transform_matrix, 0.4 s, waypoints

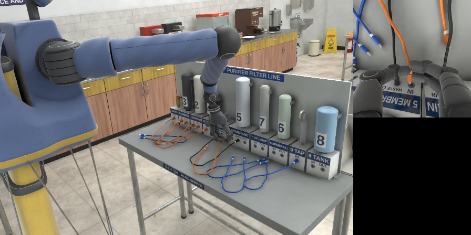R 817 -218 50, 18 -14 -97, -1 99 -14, 0, tips 0 -14 159, 15 5 161, -15 10 160. Camera -224 -1323 788, 52 77 -36, 81 -59 -8
matrix: -0.984 -0.015 0.179 0.817 -0.040 0.990 -0.137 -0.218 -0.175 -0.142 -0.974 0.050; gripper: 0.000; thumb: 0.000 -0.014 0.159; index: 0.015 0.005 0.161; middle: -0.015 0.010 0.160

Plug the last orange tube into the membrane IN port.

matrix: -0.992 -0.013 0.128 0.828 -0.031 0.990 -0.134 -0.216 -0.125 -0.137 -0.983 0.037; thumb: 0.000 -0.010 0.156; index: 0.015 0.000 0.158; middle: -0.015 0.007 0.159
